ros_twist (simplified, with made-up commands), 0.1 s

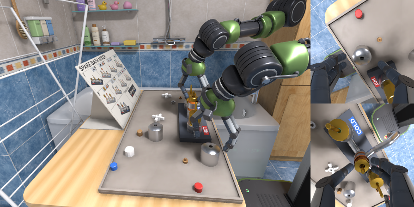R 530 -5 130, -7 3 -100, -89 45 8, 40, tips 0 -29 146, 12 28 147, -12 28 147. L 495 221 92, 0 0 -100, 85 -53 0, 74, tips 0 46 145, 12 -45 146, -12 -45 147. Base. Camera 606 650 406, 11 -90 -43, -99 -11 -3

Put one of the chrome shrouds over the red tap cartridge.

right_twist: {linear: {x: 0.001, y: 0.009, z: 0.005}, angular: {x: 0.05, y: -0.01, z: 1.72}}
right_gripper: {position: 0.039}
right_thumb: {thumb_x: 0.000, thumb_y: 0.000, thumb_z: 0.000}
right_index: {index_x: 0.000, index_y: 0.000, index_z: 0.000}
right_middle: {middle_x: 0.000, middle_y: 0.000, middle_z: 0.000}
left_twist: {linear: {x: 0.000, y: 0.000, z: 0.000}, angular: {x: 0.00, y: 0.00, z: 0.00}}
left_gripper: {position: 0.074}
left_thumb: {thumb_x: 0.000, thumb_y: 0.000, thumb_z: 0.000}
left_index: {index_x: 0.000, index_y: 0.000, index_z: 0.000}
left_middle: {middle_x: 0.000, middle_y: 0.000, middle_z: 0.000}
cmd_vel: {linear: {x: 0.000, y: 0.000}, angular: {z: 0.00}}
